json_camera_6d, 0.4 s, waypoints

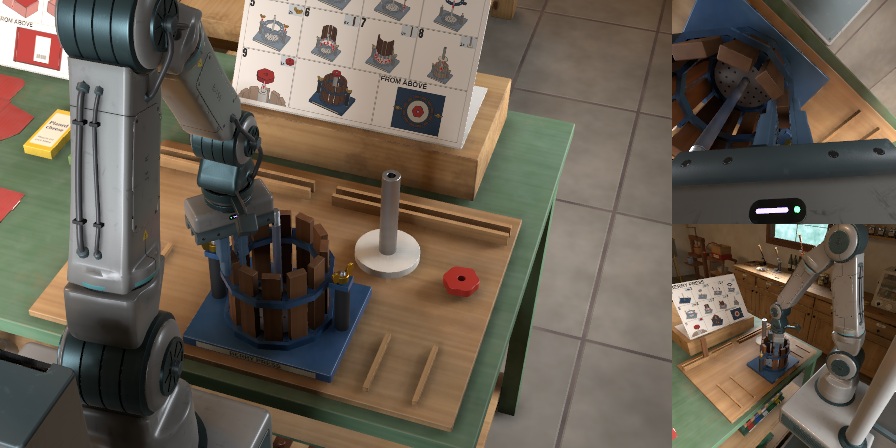R -143 55 1503, -1 75 67, -90 28 -33, 11. Base. Camera 1186, 1 -75 -66
{"arm": {"position": [-0.143, 0.055, 1.503], "rotation": [0.431, 0.605, -0.670, -0.902, 0.278, -0.330], "gripper": 0.011}, "base": [0.000, 0.000, 0.000]}

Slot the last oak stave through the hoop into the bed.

{"arm": {"position": [-0.143, 0.055, 1.503], "rotation": [0.431, 0.605, -0.669, -0.902, 0.279, -0.329], "gripper": 0.026}, "base": [0.000, 0.000, 0.000]}
